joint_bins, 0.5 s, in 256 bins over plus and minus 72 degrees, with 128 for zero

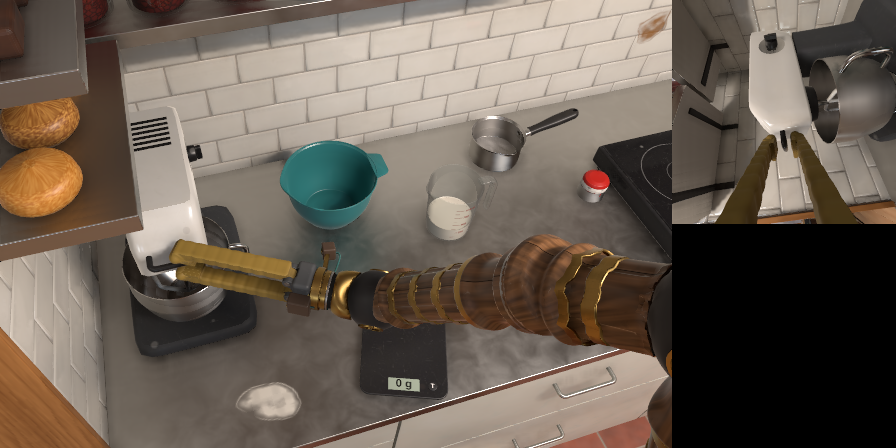R joints -24 13 131 139 61 -67, 693 507 289, 50 86 0, 0 0 -100, 27. Camera 91 438 1098, 59 -18 -79, -29 -96 1

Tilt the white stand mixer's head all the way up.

128 128 128 128 128 128 0
